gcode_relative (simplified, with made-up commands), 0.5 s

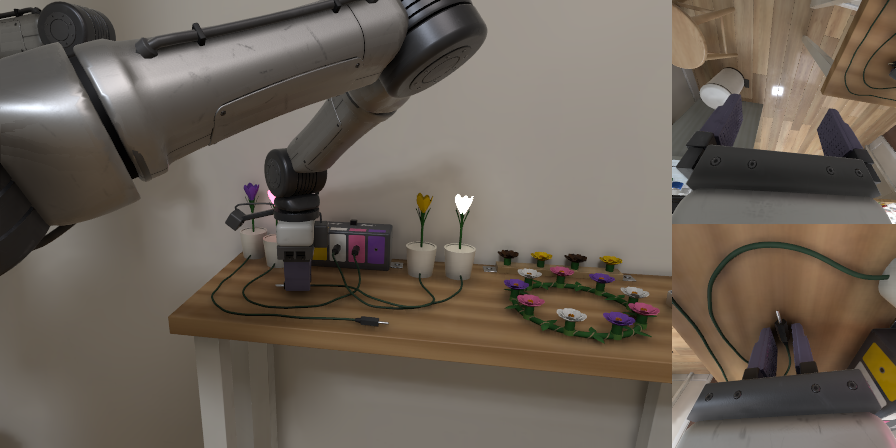R 497 -331 17, 0 0 -100, 98 17 0, 22. L 447 -38 210, 0 0 -100, 0 -100 0, 94. Base. Camera -182 -515 310, 95 17 -28, 18 -98 0

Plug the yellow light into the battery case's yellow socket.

T1 G91 G1 X0.0 Y-0.3 Z-2.2 A0.0 B0.0 C0.0 S0.0
